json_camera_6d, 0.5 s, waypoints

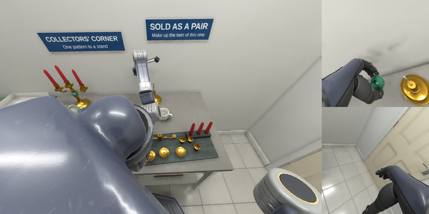R 495 435 235, 0 69 72, 82 -41 40, 96, tips 15 -12 123, 21 106 124, 4 106 125, -13 107 122, -28 104 102. L -131 -199 833, 0 69 72, 33 68 -65, 36, tips 15 -20 124, 23 -71 125, 6 -71 125, -10 -41 57, -22 -41 51. Base. Head 55 46. Camera 663, 0 -69 -72
{"right": {"position": [0.495, 0.435, 0.235], "rotation": [-0.572, -0.592, 0.568, 0.820, -0.412, 0.397], "gripper": 0.096, "thumb": [0.015, -0.012, 0.123], "index": [0.021, 0.106, 0.124], "middle": [0.004, 0.106, 0.125], "ring": [-0.013, 0.107, 0.122], "little": [-0.028, 0.104, 0.102]}, "left": {"position": [-0.131, -0.199, 0.833], "rotation": [0.945, -0.238, 0.226, 0.328, 0.684, -0.651], "gripper": 0.036, "thumb": [0.015, -0.020, 0.124], "index": [0.023, -0.071, 0.125], "middle": [0.006, -0.071, 0.125], "ring": [-0.010, -0.041, 0.057], "little": [-0.022, -0.041, 0.051]}, "base": [0.000, 0.000, 0.000], "head": [0.963, 0.804]}

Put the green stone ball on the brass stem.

{"right": {"position": [0.494, 0.435, 0.235], "rotation": [-0.572, -0.593, 0.567, 0.820, -0.412, 0.396], "gripper": 0.096, "thumb": [0.015, -0.012, 0.123], "index": [0.021, 0.106, 0.124], "middle": [0.004, 0.106, 0.125], "ring": [-0.013, 0.107, 0.122], "little": [-0.028, 0.104, 0.102]}, "left": {"position": [-0.057, -0.217, 0.814], "rotation": [0.945, -0.237, 0.226, 0.327, 0.683, -0.653], "gripper": 0.021, "thumb": [0.016, -0.032, 0.122], "index": [0.023, -0.066, 0.124], "middle": [0.006, -0.065, 0.123], "ring": [-0.010, -0.043, 0.056], "little": [-0.022, -0.042, 0.050]}, "base": [0.000, 0.000, 0.000], "head": [0.962, 0.804]}
